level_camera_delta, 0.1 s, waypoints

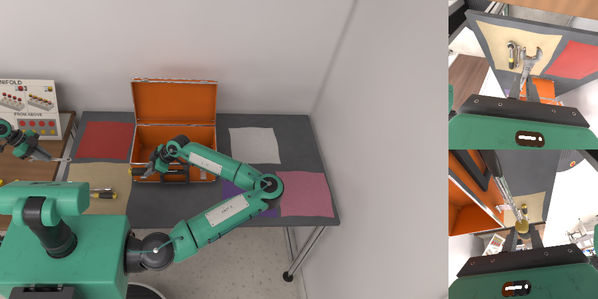R -226 1111 793, -62 79 0, 1 1 -100, 27. L -646 1126 846, 58 82 0, -1 1 100, 13. Base. Camera 1329, 6 77 64, 100 -8 0

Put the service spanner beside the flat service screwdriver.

R490505500500500500473 L501500500501501500487 B500500500
